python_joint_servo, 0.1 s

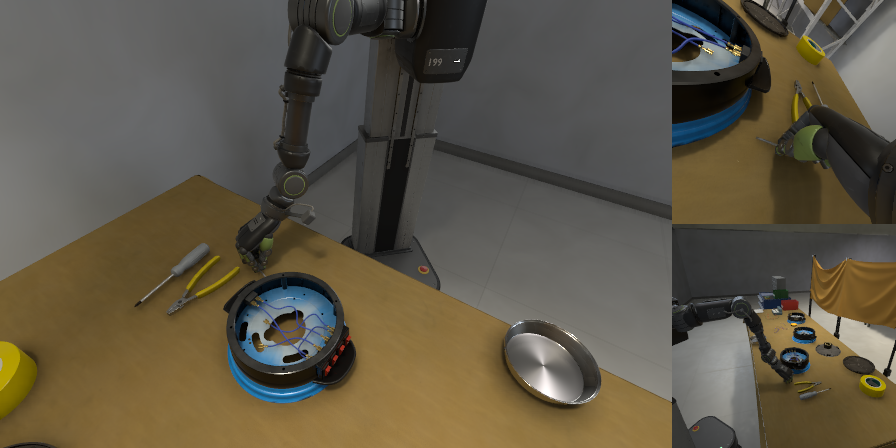R joints 108 42 -13 87 38 20 -5, 390 -497 15, 10 7 -99, 25 -97 -4, 0, tips 17 48 112, 19 60 112, 6 50 67, -12 46 61, -26 45 55. Torso joints 833. Camera 909 -435 579, -73 16 -66, 20 98 2
arm.servo_j([1.883, 0.729, -0.232, 1.512, 0.666, 0.351, -0.092])
arm.gripper.move(0.000)
arm.move_thumb(0.017, 0.048, 0.112)
arm.move_index(0.019, 0.060, 0.112)
arm.move_middle(0.006, 0.050, 0.067)
arm.move_ring(-0.012, 0.046, 0.061)
arm.move_little(-0.026, 0.045, 0.055)
torso.move(0.833)

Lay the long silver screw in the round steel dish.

arm.servo_j([1.863, 0.644, -0.265, 1.531, 0.862, 0.355, -0.079])
arm.move_thumb(0.017, 0.049, 0.112)
arm.move_index(0.019, 0.060, 0.111)
